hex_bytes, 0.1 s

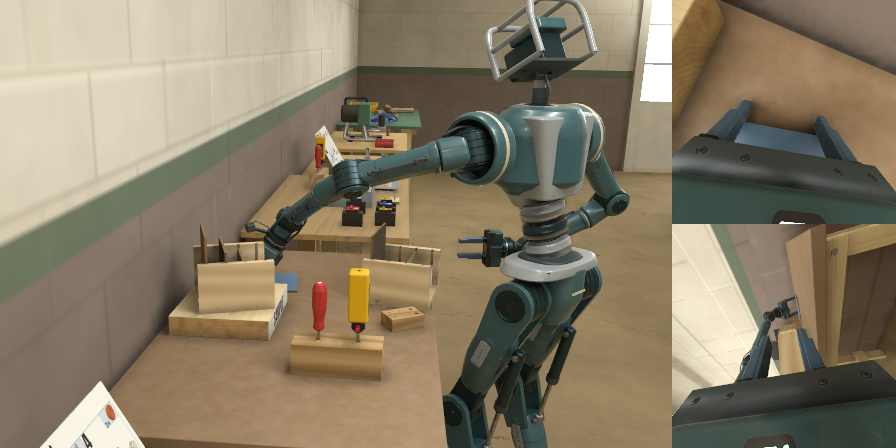R 402 617 2072, -100 -1 -9, -1 100 -1, 36. L -242 663 1898, -56 83 -4, -6 1 100, 90. Base. Camera 680, 0 25 97, 100 -1 0

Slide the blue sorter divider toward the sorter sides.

800800800800800800ABC79F7E57C78497F87A52F0800800800
